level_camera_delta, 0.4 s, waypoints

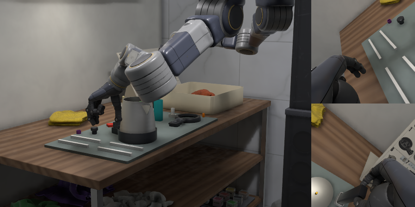R -1 319 2026, 0 100 -1, -83 1 55, 10, tips 15 29 124, 15 64 125, 7 44 70, -10 40 62, -21 39 56. L -155 333 1371, -1 100 0, 86 1 -51, 69, tips 15 -5 124, 23 -89 125, 6 -89 125, -10 -41 66, -22 -39 60. Base. Camera 456, 0 20 98, 100 1 0

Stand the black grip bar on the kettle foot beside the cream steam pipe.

R480461451500476500490t502518494i503483494m500500496r500500496l500500497 L500500500500500500501t500500500i500500500m500500500r500500500l500500500 B500500500
